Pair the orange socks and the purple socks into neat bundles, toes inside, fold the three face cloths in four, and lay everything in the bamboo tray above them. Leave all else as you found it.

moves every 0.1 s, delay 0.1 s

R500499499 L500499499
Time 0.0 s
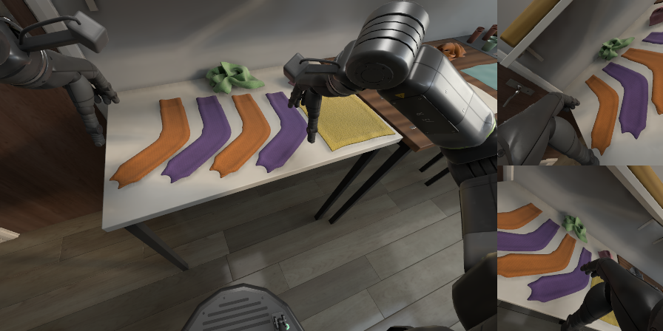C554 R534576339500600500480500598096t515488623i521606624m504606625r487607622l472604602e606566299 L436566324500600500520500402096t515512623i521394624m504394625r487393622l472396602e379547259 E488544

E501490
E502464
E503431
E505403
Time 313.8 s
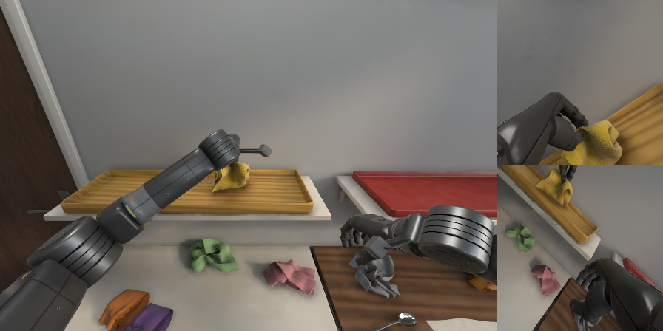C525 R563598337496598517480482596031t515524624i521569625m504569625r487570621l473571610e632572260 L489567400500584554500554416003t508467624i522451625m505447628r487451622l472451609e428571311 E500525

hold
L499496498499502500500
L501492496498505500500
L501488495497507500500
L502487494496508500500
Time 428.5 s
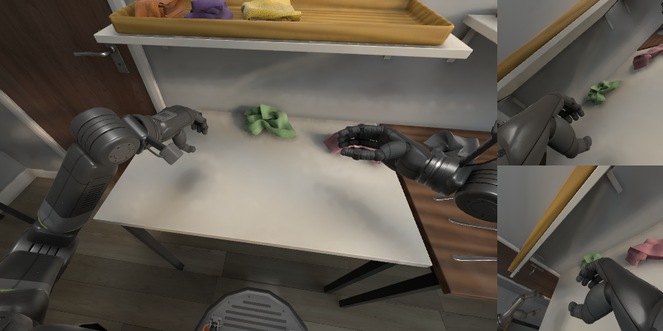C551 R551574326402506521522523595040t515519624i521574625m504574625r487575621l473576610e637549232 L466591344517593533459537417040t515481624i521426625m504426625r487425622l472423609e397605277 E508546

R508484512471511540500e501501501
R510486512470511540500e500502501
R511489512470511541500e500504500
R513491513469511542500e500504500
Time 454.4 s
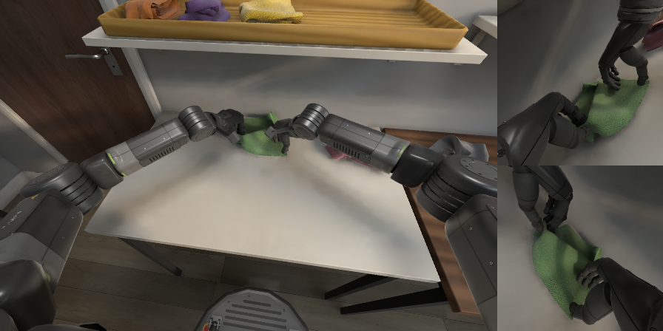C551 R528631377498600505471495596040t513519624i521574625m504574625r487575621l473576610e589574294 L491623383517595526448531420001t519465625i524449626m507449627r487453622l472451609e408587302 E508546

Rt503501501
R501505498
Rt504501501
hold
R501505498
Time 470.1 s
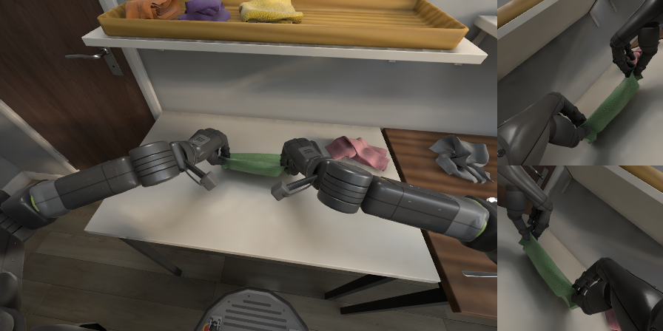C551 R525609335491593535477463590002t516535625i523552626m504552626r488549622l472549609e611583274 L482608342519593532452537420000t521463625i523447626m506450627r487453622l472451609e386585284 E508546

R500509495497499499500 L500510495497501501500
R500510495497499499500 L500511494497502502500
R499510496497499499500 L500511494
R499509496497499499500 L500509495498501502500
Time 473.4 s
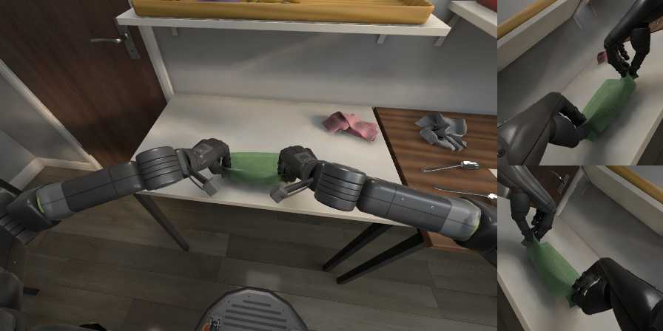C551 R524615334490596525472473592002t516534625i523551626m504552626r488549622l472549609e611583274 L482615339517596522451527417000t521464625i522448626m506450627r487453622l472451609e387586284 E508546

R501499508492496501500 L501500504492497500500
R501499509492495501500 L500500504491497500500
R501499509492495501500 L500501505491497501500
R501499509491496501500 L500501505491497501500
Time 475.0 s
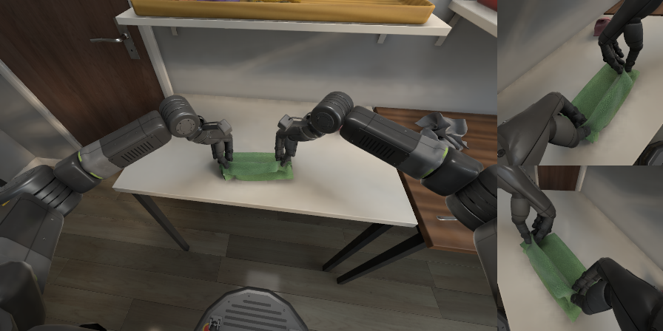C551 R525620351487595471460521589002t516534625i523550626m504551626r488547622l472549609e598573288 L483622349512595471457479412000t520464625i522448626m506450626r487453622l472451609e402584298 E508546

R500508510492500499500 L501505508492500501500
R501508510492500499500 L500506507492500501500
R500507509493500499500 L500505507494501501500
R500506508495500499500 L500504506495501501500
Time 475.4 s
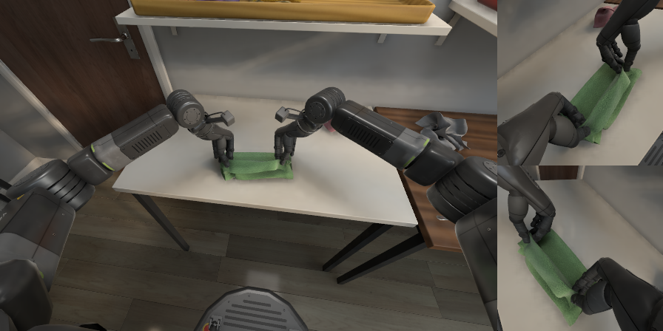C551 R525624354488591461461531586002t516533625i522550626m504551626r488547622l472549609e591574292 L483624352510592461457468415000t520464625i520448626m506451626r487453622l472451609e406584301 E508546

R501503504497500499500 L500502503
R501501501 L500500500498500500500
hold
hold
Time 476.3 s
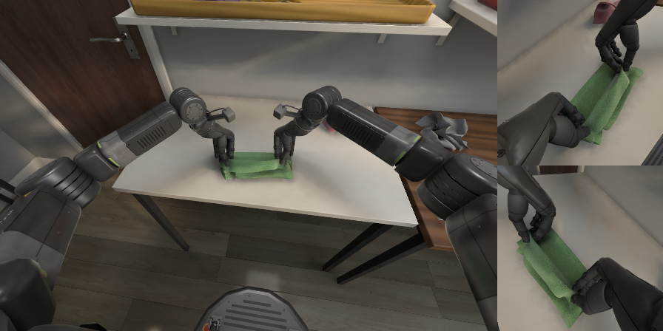C551 R524624355488590459461534586002t516533625i522550625m504551626r488547622l472549609e590573293 L483625353510590458457466417000t520464625i520448626m506451626r487453622l472451609e408584302 E508546

R502496493 L500499497
R501497493 L500499498501500500500
R501500494 L500499498
R501502494 L500499498
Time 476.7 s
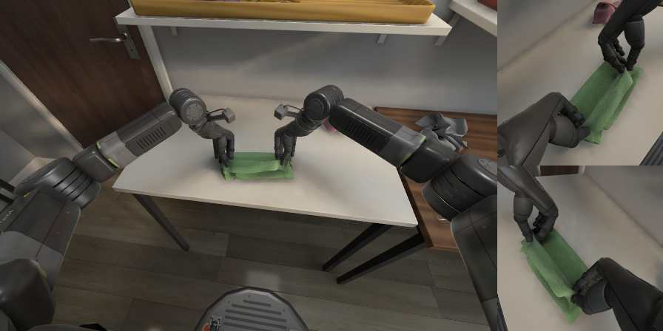C551 R525623352488590459461534586002t516533625i522550626m504551626r488547622l472549609e592573292 L483625352510590459457466416000t520464625i520448626m506451626r487453622l472451609e407584302 E508546

R501503495
R501503496 L500498498
R501502497
hold
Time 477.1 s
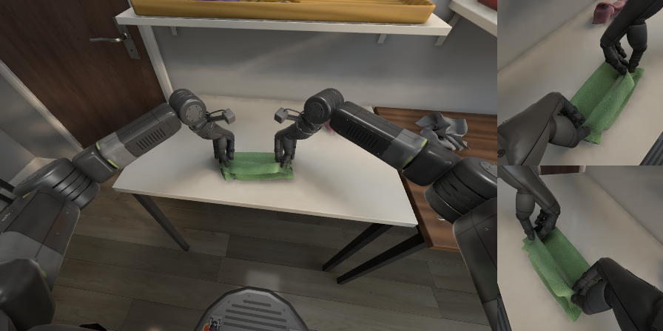C551 R525625351488590459461534586002t516533625i522550626m504551626r488547622l472549609e593574291 L483625352509591459457466416000t520464625i520448626m506451626r487453622l472451609e407584302 E508546

hold
hold
Rt502530487i497484493m500493496r499502500l499502501 Lt499472488i499516493m499508495r500498500l500498500
Rt501514495i499501500m500504499r500507500l498510502 L500499499t497489495i500502498m498496498r500493500l498491501
Rt499495499i500514501m500513500r499518501l499520501 Lt495508500i502488501m498485500r499483501l499480501
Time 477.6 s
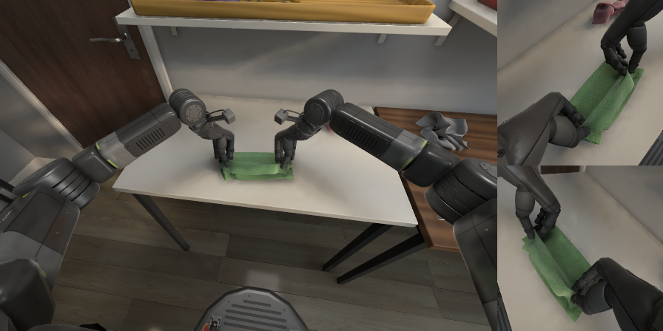C551 R525625351488590459461534586003t516533625i523550626m504552625r487549622l471552610e593574291 L483625352509591459457466416000t519463625i517446626m505450625r487451622l472448609e407584302 E508546

Rt499488499i498520500m500516500r500520501l501522500 Lt495515500i503483500m500483500r500481500l500479500
Rt499485500i498518499m500514499r501514500l502515499 Lt495518500i502484499m500486499
Rt500490500i499512499m500511500r501509499 Lt498511500i501489499m500489500r501492499l501492499
Rt500497500i500504499m500505500r500505499l501503499 Lt500503500i501496499m500494500r500494500l501496500
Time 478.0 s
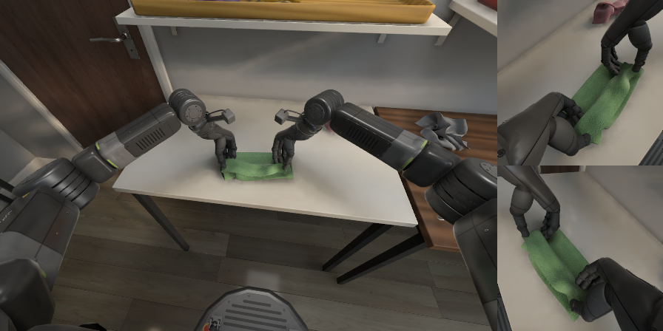C551 R525625351489590459461534586035t515522624i521571626m504570625r488569622l472573610e593574291 L482625352509591459457466416034t515479624i521429625m504431625r487432622l472428609e407584302 E508546

Ll501498500
Rt500501500l500501500 Li500501500
hold
hold
hold
R500499499
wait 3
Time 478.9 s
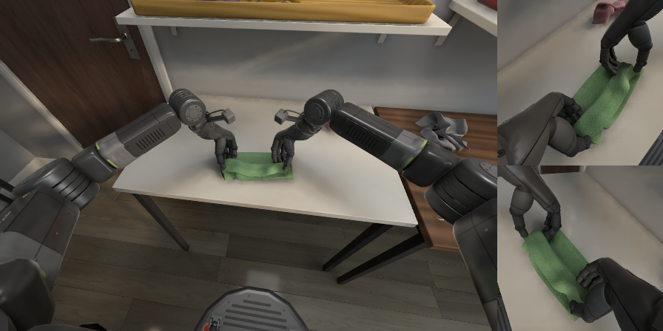C551 R525625351489590459461534586035t515522624i521572625m504572625r487572621l473575609e593574291 L483625352510591459457466416035t515479624i521428625m504428625r487428622l473426609e407584302 E508546

R502494501502499499500 L498494501502500501500
R503489503505498499500 L497489502505501501500
R504484503507498499500 L495484502507501501500
R505483500508499499500 L495483501508501501500e491491499
R505482497509499499500 L497482499509501501500e490491498
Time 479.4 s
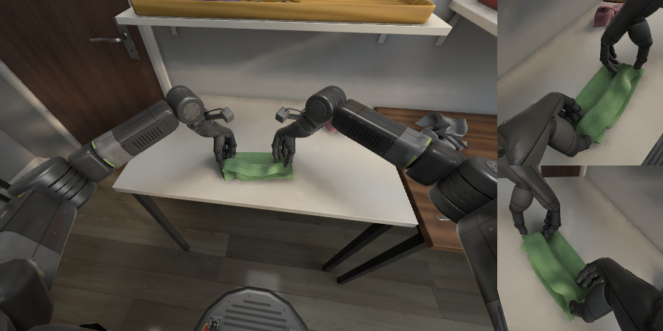C551 R526621352491593465460529587035t515522624i521572625m504572625r487572621l473575609e595572290 L481621353508593464456471415035t515479624i521428625m504428625r487428622l473426609e405582301 E508546

R505483495510500499500 L499482496510502501500
R504483491510500500500 L498483491510502500500
R503484488510500500500 L497484488510502499500
R502486486509500500500e517495489 L497487487509502499500
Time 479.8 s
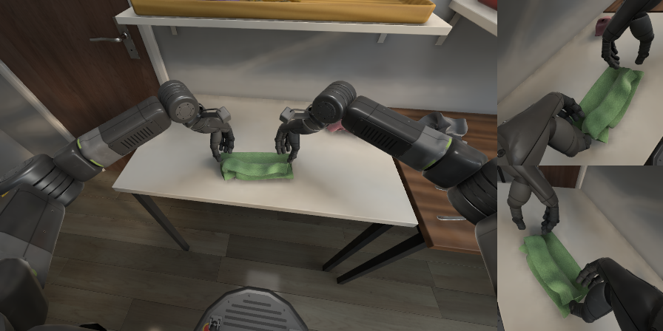C551 R528614350492597477460518590035t515522624i521572625m504572625r487572621l473575609e601570287 L480614352507597477455483413035t515479624i521428625m504428625r487428622l473426609e399580299 E508546

R502489487508500500500e514495491 L497489488508501499500
R502494491 L499493492505501499500
R501498496502500501500
hold
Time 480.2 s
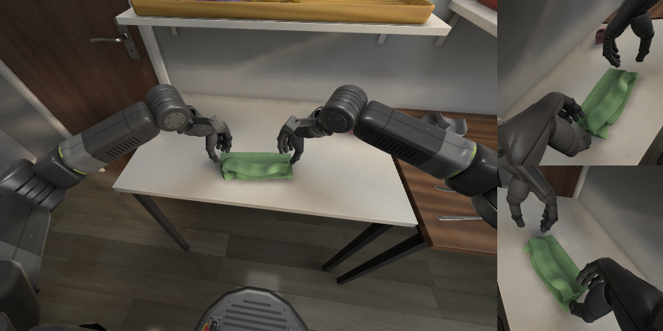C551 R528611347492599486460509591035t515522624i521572625m504572625r487572621l473575609e605569285 L479611349508599486453491412035t515479624i521428625m504428625r487428622l473426609e396579297 E508546

R500499500
hold
L500498497502499500500
L502499495505497499500
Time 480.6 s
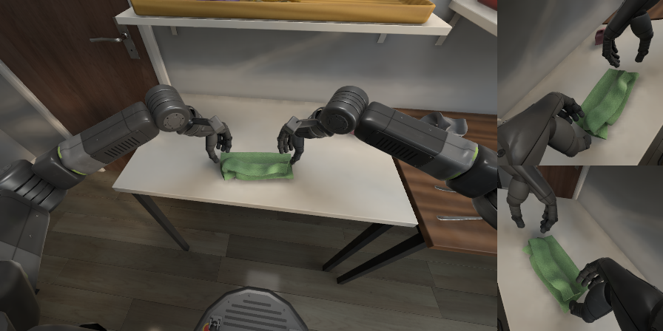C551 R528611347491599486460509591035t515522624i521572625m504572625r487572621l473575609e605569284 L479611349508599486453491412035t515479624i521428625m504428625r487428622l473426609e396579296 E508546

L503500493508496498500
L504500492510495498500
L504500492512495498500
L506502491513494498500
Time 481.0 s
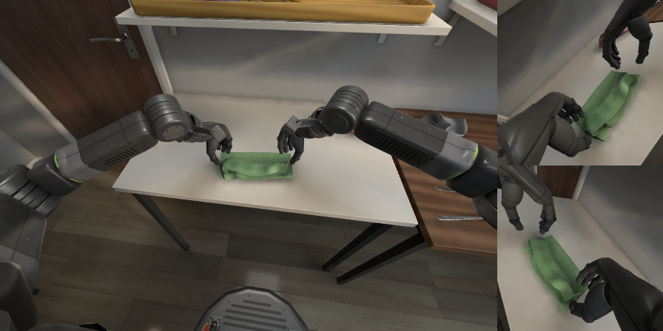C551 R528611347491599486460509591035t515522624i521572625m504572625r487572621l473575609e606569284 L480611347511599498458502409035t515479624i521428625m504428625r487428622l473426609e394581293 E508546

L506503491513494497500
L506504492513494497500
L506505492513494498500
L506506493512494498500
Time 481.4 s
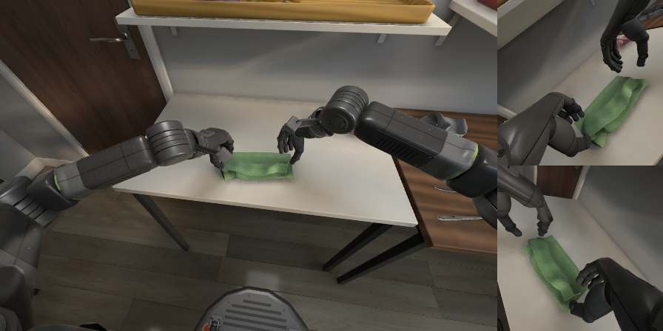C551 R528611347491599486460509591035t515522624i521572625m504572625r487572621l473575609e605569284 L482613345514598516466520408035t515479624i521428625m504428625r487428622l473426609e393587290 E508546

L506507493512495499500
L506507494512495499500
L506509495512495499500
L506514496512494499500
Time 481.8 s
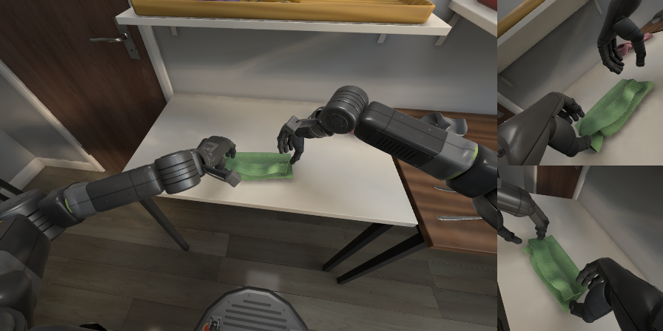C551 R528611347491599486460509591035t515522624i521572625m504572625r487572621l473575609e605569284 L485616343514593533473535410035t515479624i521428625m504428625r487428622l473426609e395594287 E508546

L506517497512495499500e509519491
L506518498510495500500
L504514501507497500500
L503509504
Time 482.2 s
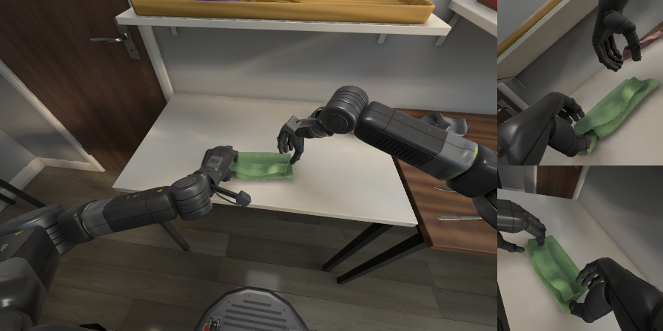C551 R528611347491599486460509591035t515522624i521572625m504572625r487572621l473575609e605569285 L487622343512588547480548415035t515479624i521428625m504428625r487428622l473426609e399601284 E508546

L502504507
L502501510
L502499509
L501499505
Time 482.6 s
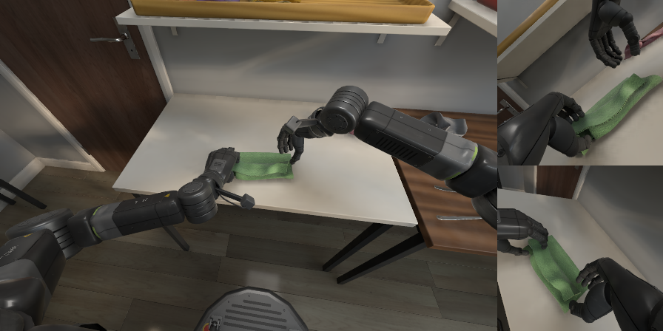C551 R528611347491599486460509591035t515522624i521572625m504572625r487572621l473575609e605569285 L488625347512587548480549415035t515479624i521428625m504428625r487428622l473426609e400601284 E508546

hold
hold
hold
L500499501
L500500503501499500500
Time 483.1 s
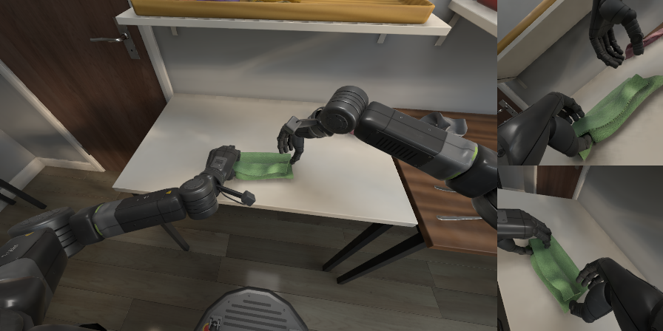C551 R528611347491599486460509591035t515522624i521572625m504572625r487572621l473575609e605569285 L488625348512587548480549415035t515479624i521428625m504428625r487428622l473426609e400601284 E508546

L501500505
L501500505
L501499505
L500499504
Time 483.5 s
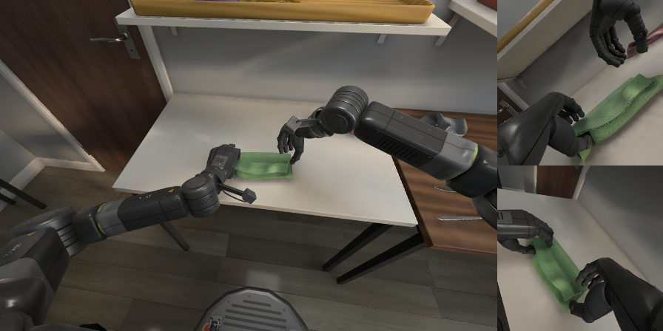C551 R528611347491599486460509591035t515522624i521572625m504572625r487572621l473575609e605569284 L488625350511587549481550416035t515479624i521428625m504428625r487428622l473426609e401602285 E508546

hold
hold
hold
Lt500497500i500503500m500502500r500504500l500502500
L501499499499500500500t500494500i500505500m500505500r500506500l500504500
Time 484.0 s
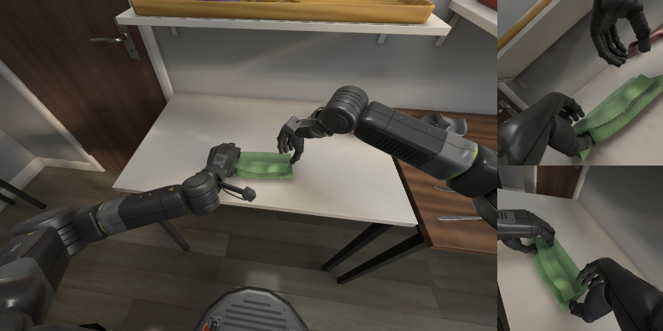C551 R528611347491599486460509591035t515522624i521572625m504572625r487572621l473575609e605569284 L488625351511587549481550416034t515478624i521429625m504429625r487429622l473426609e401602285 E508546

L501499499498500501500i500505500r500506500l500504500
L501499499498501501500t500495500i500505500m500505500r500506500l500504500
L500499499498501501500t500495500i500505500m500505500r500506500l500505500
Li500505500m500505500r500506500l500505500
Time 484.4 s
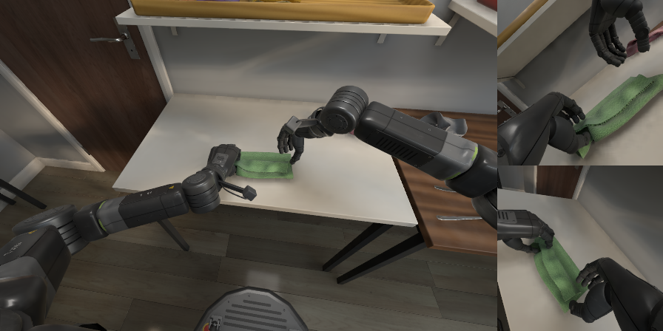C551 R528611347491599486460509591035t515522624i521572625m504572625r487572621l473575609e605569284 L488625350511588546479548415021t515472625i521436625m504435625r487437622l472431609e401601286 E508546

Lt500496500i500505500m500505500r500506500l500505500
Lt500495500i500505500m500505500r500506500l500506500
Lt500495500i500505500m500505500r500506500l500506500
Lt500495500i500505500m500505500r500506499l500506500
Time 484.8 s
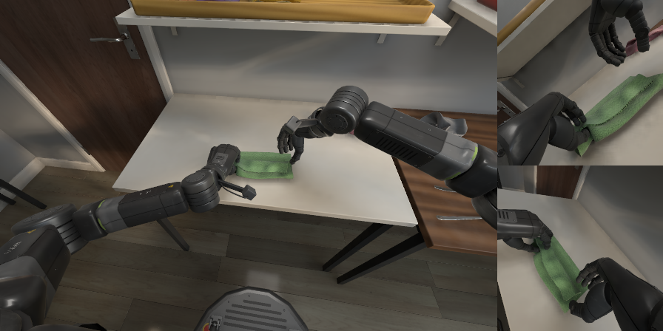C551 R528611347491599486460509591035t515522624i521572625m504572625r487572621l473575609e605569284 L488625350511588546479547414010t515466625i521442626m504441625r487444622l472439610e401601286 E508546

Lt500495500i500506500m500505500r500506499l500506500
Lt500495500i500506500m500505500r500506500l500506500
Lt500495500i500506500m500505500r500505500l500506500
Lt500494500i500507499m500505500l500506500
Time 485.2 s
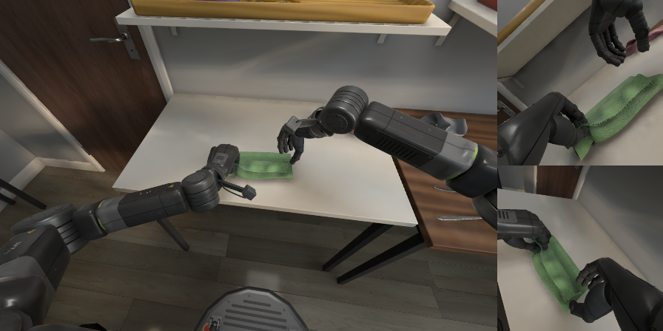C551 R528611347491599486460509591035t515522624i521572625m504572625r487572621l473575609e605569284 L488625350511588546479547414001t515462625i522447626m504447626r487451622l472446610e401601286 E508546

Lt500492499m500506500l501505500
Lt500494499i499504499m500502500
Lt501484494i498510496m500504497
Lt502473488i497516493m501507495
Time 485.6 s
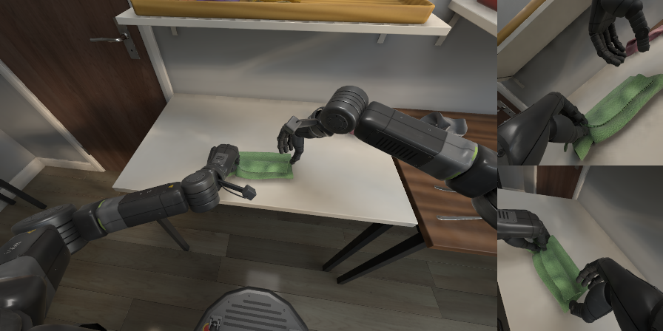C551 R528611347491599486460509591035t515522624i521572625m504572625r487572621l473575609e605569284 L488625350511588546479547414000t515462626i521449626m504449626r487453621l473451610e401601286 E508546

Lt504465483i498520491m501509494
hold
hold
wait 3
L500496500499500500500
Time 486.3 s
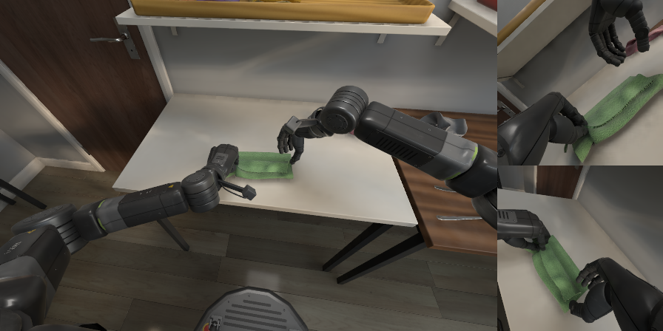C551 R528611347491599486460509591035t515522624i521572625m504572625r487572621l473575609e605569284 L488625350511588546479547414000t514460625i520451625m504449625r487453621l473451610e401601286 E508546

L500493501498501500500
L500490502497502500500
L500490502496502501500
L500488502495502501500
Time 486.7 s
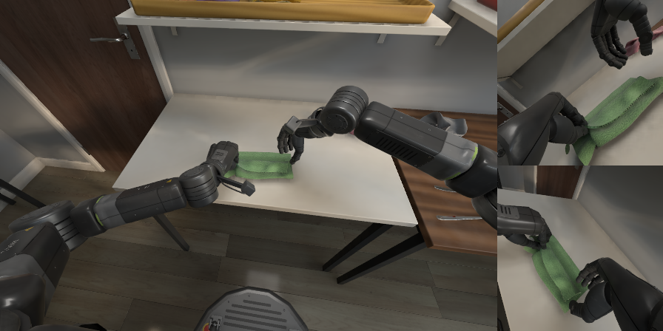C551 R528611347491599486460509591035t515522624i521572625m504572625r487572621l473575609e605569284 L488622351511590542477544413000t514460625i520451625m504449625r487453621l473451610e401599288 E508546

L499488502495502501500
L499487502495502501500
L499487501495502502500e498486510
L499486500494502502500
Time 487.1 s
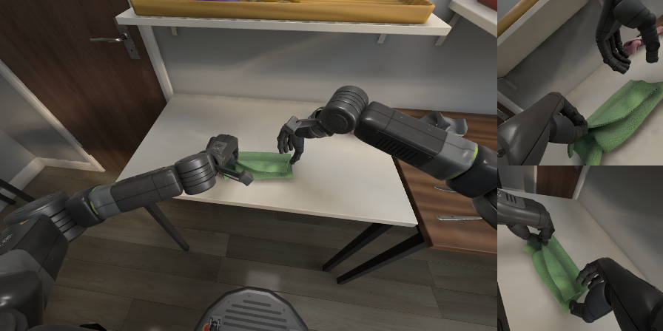C551 R528611347491599486460509591035t515522624i521572625m504572625r487572621l473575609e605569284 L488618352511593536474537411000t514460625i520451625m504449625r487453621l473451610e400594291 E508546

L498486500494503502500
L498486501494503502500
L498487501494503502500
L499488500494502502500
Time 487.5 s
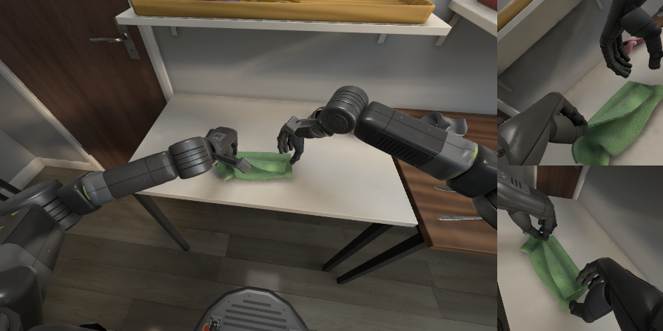C551 R528611347491599486460509591035t515522624i521572625m504572625r487572621l473575609e605569284 L487613352509596528470529409000t514460625i520451625m504449625r487453621l473451610e400589294 E508546

L499488500494502502500
L499489500495502502500
L499491500496502501500
L500495499497501501500
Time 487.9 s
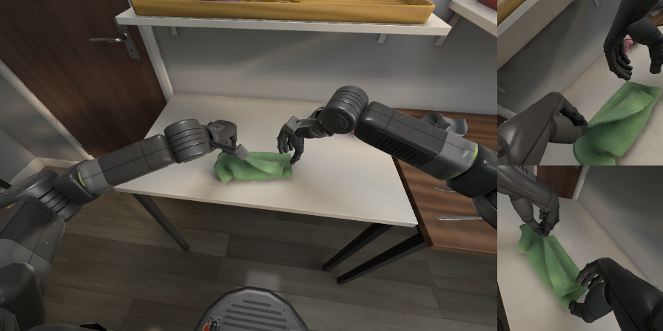C551 R528611347491599486460509591035t515522624i521572625m504572625r487572621l473575609e605569284 L486610352508598521467522408000t514460625i520451625m504449625r487453621l473451610e400586297 E508546

L500497499
hold
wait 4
R497499494501502501500t500505500i500496500m500495500r500495500l500495500 L499499499498501497500
R494499488501503503500t500511500i500490500m500489500r500489500l500490500 L499499500496501494500
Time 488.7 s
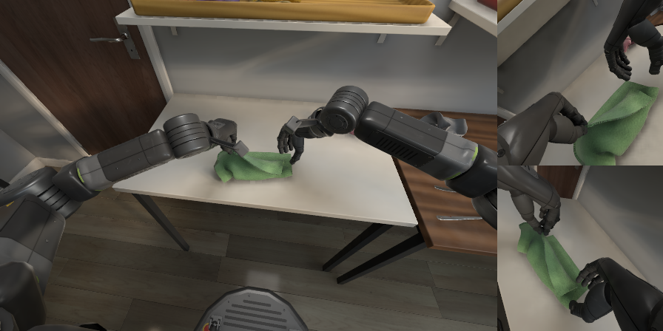C551 R528611347491599486460509591035t515522624i521572625m504572625r487572621l473575609e606570284 L486609352507598519466520408000t514460625i520451625m504449625r487453621l473451610e400585297 E508546

R491500484502504504500t500511500i500490500m500488500r500488500l500489500 L498499501495500492500
R490500484502504505500t500510500i500489500m500489500r500490500l500489500 L498499500495500491500
R489501483502504505500t500502500i500499500m500499500r500496500l500495500 L498499501494501490500
R488502483502504505500t501512496i499494498m500497498r500497500l500496500 L498499501493501490500
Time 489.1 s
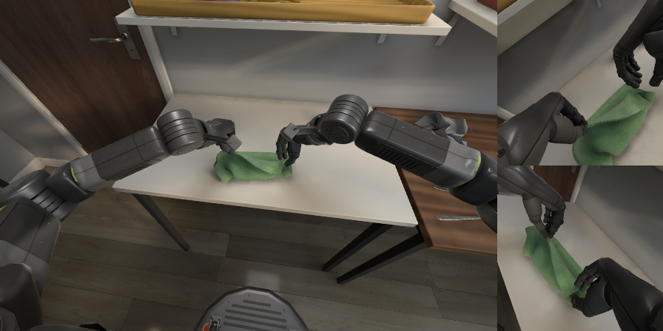C551 R524612342485598489464505593010t515534624i521560625m504558625r487559622l472561610e607572282 L486609352518598512468518407000t514460625i520451625m504449625r487453621l473451610e397586294 E508546

R486502485501505504500t500502500i500497500m500498500 L499499501493501491500
R486503487501505504500t500505498i500497499m500497499 L499499500494500492500
R486503490501504503500t501512496i500494498m500496499 L499499501495500494500
R487505493501503503500t500497501i500501500m500501500 L499499501495500495500
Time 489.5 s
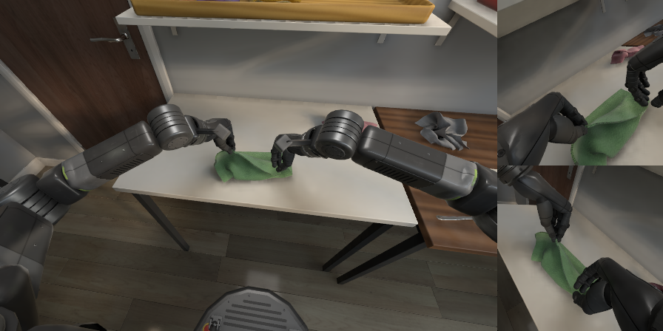C551 R519613337479597493470501595002t516540623i521556624m504556624r487557622l472559610e607576281 L486609352530595503469513406000t514460625i520451625m504449625r487453621l473451610e395586292 E508546

R487506496500503502500t500503499i500498500m500499500 L500499500495500496500
R487508498t499493503i500503502m500501502 L500499500495500497500
R486510500500502501500t500499501i500502501m500501501 L500499500496499498500
R486511500500502501500t501508498i500497499m500498499 L500499501496499498500
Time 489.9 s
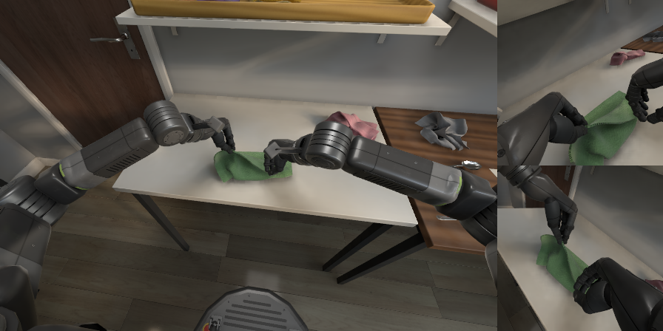C551 R513616336476597493473500596002t515540623i521556625m504556625r487557622l472559610e603579283 L486609353535594497469508405000t514460625i520451625m504449625r487453621l473451610e395585292 E508546

R487512501500502501500t500498501i500499500m500501500e489506505 L500499500496499498500
R488512501500502500500m500501500 L500498500497499499500
R489511501m500501501 L501498499498498499500
R490509501500501500500 L501499500
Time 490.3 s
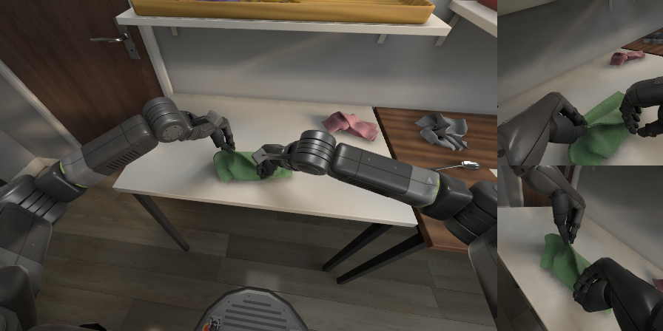C551 R508621336475597494476500597003t515539624i521556625m504557625r487557622l472559610e599582285 L486609353537593493471504404000t514460625i520451625m504449625r487453621l473451610e395585293 E508546

R495505501
R498502500
hold
hold
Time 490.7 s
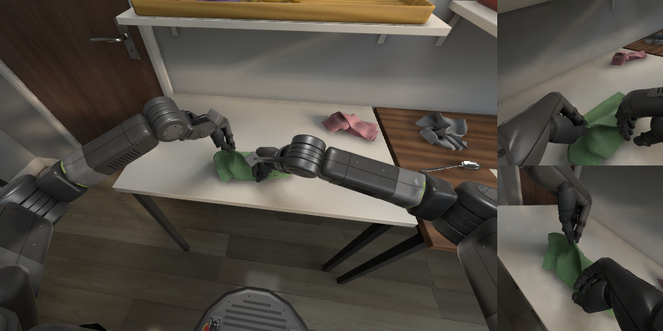C551 R506623337475597494477500597004t515537624i521556625m504556625r487557622l472559610e597583285 L486609353537593493472504404000t514460625i520451625m504449625r487453621l473451610e396585293 E508546

hold
R501499502 L500500500
R502499505 L501500501499499501500
R503498508 L501501503498499501500
R504498509 L501501504498499501500
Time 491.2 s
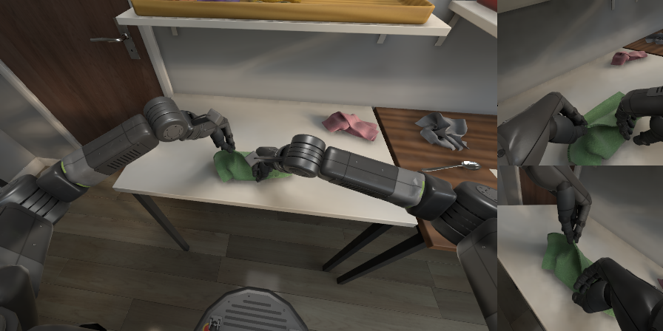C551 R506623338475597494477500597004t515537624i521556625m504556625r487557622l472559610e597583286 L486610354537593492473503404000t514460625i520451625m504449625r487453621l473451610e396586294 E508546

R504499510 L501501504498499500500
R504500510500500501500 L501501504498499501500
R504499511 L501501504498499501500
R505499511 L501501505497499501500
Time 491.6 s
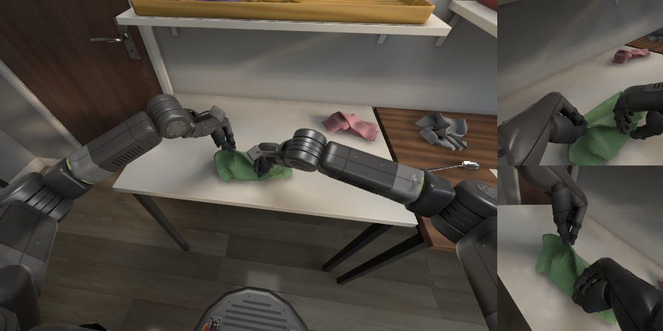C551 R508624342475597493477500597004t515537624i521556625m504556625r487557622l472559610e597582286 L486611356536593490474500404000t514460625i520451625m504449625r487453621l473451610e398586295 E508546

R505499511501500500500 L501502505497499501500
R506500511 L501502505497499501500
R506500510 L501501505498498501500
R507500510 L501501504498498501500
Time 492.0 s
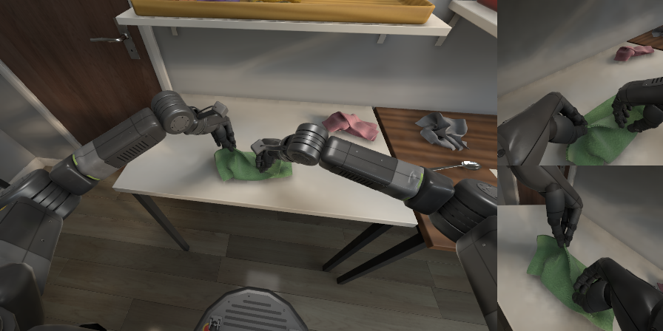C551 R510624347475597494477500597004t515537624i521556625m504556625r487557622l472559610e596582286 L486612358535593487475495403000t514460625i520451625m504449625r487453621l473451610e400585297 E508546

R507500508 L501501504498499501500
R508500507 L501501504498499500500
R507500506 L501501503498499500500
R506500505 L500501502e502496503
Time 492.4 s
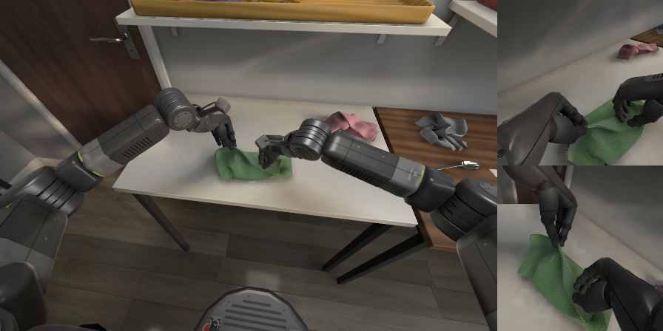C551 R512624351475597494477500597004t515537624i521556625m504556625r487557622l472559610e597582286 L487613360535592485477493403000t514460625i520451625m504449625r487453621l473451610e402585298 E508546

R504499503
L500499500
hold
hold
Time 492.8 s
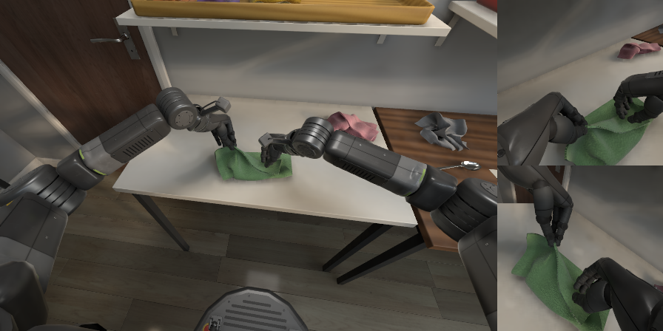C551 R513624352475597494477500597004t515537624i521556625m504556625r487557622l472559610e597581286 L487614360535592484477492403000t514460625i520451625m504449625r487453621l473451610e402585298 E508546

hold
R502495499t500494500i500505500m500505500r500505500l500505500 L501499501498499502500
R503491498501499500500t500489500i500511500m500511500r500511500l500510500 L501500503497499503500
R505488498t500485500i500515500m500511499l501510500e505491501 L502501505496498503500
R505487498502499499500t500489500m500511500r500509500l501509500 L502503505495498504500
R506486498502499499500r500506500l500507500 L502503506494498504500
